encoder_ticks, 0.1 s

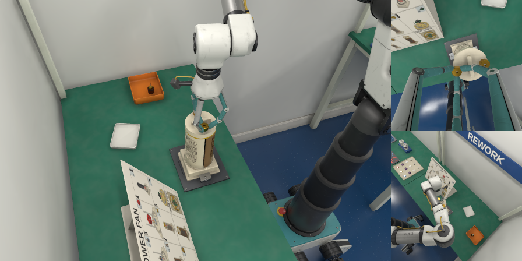R joints 97 43 -109 123 87 -75 -148, 485 -130 266, 0 0 -100, -68 -74 0, 18, tips 0 -14 199, 13 8 199, -14 8 199. Torso joints 533. Base. Camera 701 428 979, -20 -60 -78, -96 29 3
3156,2541,806,3447,3034,1190,362,18,0,-14,199,13,8,199,-14,8,199,533,0,0,2048

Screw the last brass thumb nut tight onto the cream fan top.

3154,2544,805,3451,3030,1191,364,19,0,7,191,-19,-9,183,17,-9,183,533,0,0,2048
